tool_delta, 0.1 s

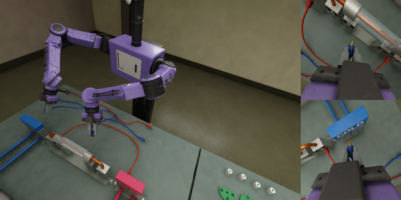R -553 698 551, -31 90 -31, -71 0 70, 17. L -243 696 417, 0 89 -45, -100 1 1, 17. Base. Camera 876, 8 70 71, 99 -12 0

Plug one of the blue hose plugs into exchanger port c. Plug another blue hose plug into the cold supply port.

R493494524504500491483 L486572486491500515483 B500500500
